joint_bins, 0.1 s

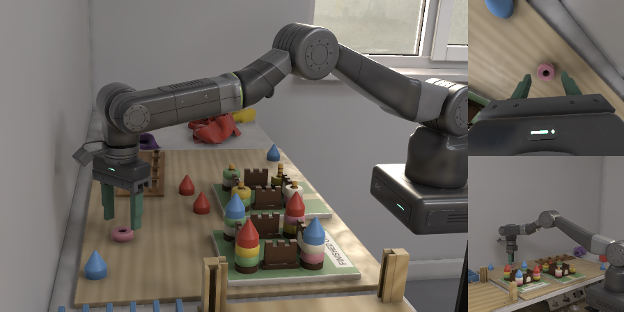R joints -17 78 20 0 82 -28, 808 158 876, 0 0 -100, 71 -70 0, 62. Torso joints 483. Base. Camera 796 1190 1339, -18 -93 -31, -98 18 4

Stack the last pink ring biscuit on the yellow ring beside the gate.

128 130 129 128 126 128 143 128 128 128 128
